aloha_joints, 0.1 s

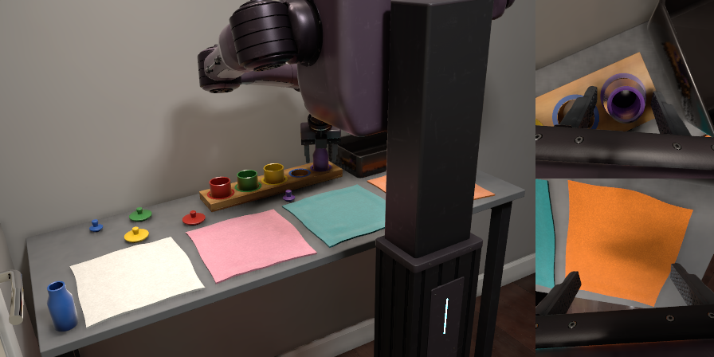R joints 19 106 -44 139 -60 -6 116, 260 -342 154, 0 5 -100, 22 -97 -5, 110. L joints 69 -1 -99 75 -57 -32 127, 478 -136 58, 33 -19 -93, -50 -87 0, 66. Torso joints 800. Base. Camera -757 625 646, 83 -39 -41, -45 -89 -7
[1.212, -0.010, -1.726, 1.302, -1.000, -0.561, 2.214, 0.60, 0.334, 1.850, -0.771, 2.434, -1.055, -0.100, 2.023, 1.00, 0.800, 0.000, 0.000, 0.000]

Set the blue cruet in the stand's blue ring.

[1.220, 0.005, -1.710, 1.344, -1.032, -0.574, 2.242, 0.60, 0.334, 1.850, -0.771, 2.435, -1.055, -0.101, 2.024, 1.00, 0.800, 0.000, 0.000, 0.000]
